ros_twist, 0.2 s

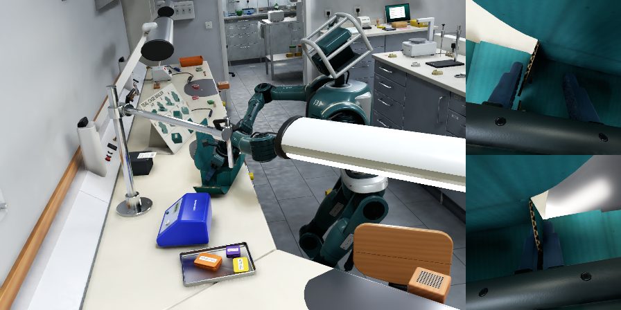R 555 -103 898, 63 -8 -77, -13 -99 0, 2. L 573 62 922, 53 -12 -84, -17 -98 3, 51. Base. Camera 300 1735 1715, 9 -92 -39, -99 -6 -8

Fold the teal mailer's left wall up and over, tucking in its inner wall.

right_twist: {linear: {x: 0.000, y: 0.000, z: 0.000}, angular: {x: 0.00, y: 0.00, z: 0.00}}
right_gripper: {position: 0.000}
left_twist: {linear: {x: 0.013, y: 0.028, z: -0.026}, angular: {x: 0.17, y: -0.10, z: 0.00}}
left_gripper: {position: 0.014}
cmd_vel: {linear: {x: 0.000, y: 0.000}, angular: {z: 0.00}}
